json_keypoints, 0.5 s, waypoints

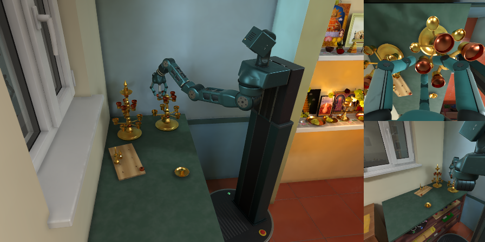R 337 -580 252, 0 1 -100, -66 75 1, 44, tips 0 -30 152, 26 15 152, -26 15 152. Base. Camera 947 925 1019, -40 -76 -51, -89 45 3
{"arm": {"points": [337.4, -580.5, 371.7, 358.4, -603.8, 251.5, 316.1, -555.8, 251.9], "thumb": [0.0, -30.4, 152.4], "index": [26.0, 15.0, 152.4], "middle": [-26.3, 15.2, 152.2]}, "base": [0.0, 0.0, 0.000]}

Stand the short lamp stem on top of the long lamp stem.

{"arm": {"points": [361.4, -559.6, 396.0, 378.4, -580.2, 276.3, 342.3, -544.4, 275.8], "thumb": [0.0, -25.7, 150.9], "index": [20.5, 12.0, 150.4], "middle": [-21.3, 12.2, 150.2]}}
